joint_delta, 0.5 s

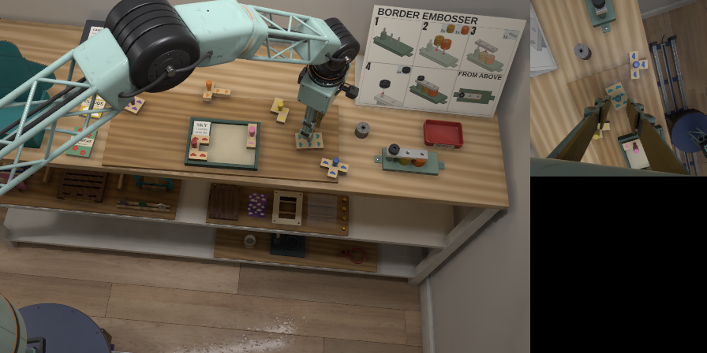R joints 66 66 60 0 55 61, 443 -926 102, 0 2 -100, -79 61 1, 40. Torso joints 284. Base. Camera -320 -619 1375, 44 -11 -89, -14 -99 5

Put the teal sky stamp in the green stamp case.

R500497509496483498500 B500500500
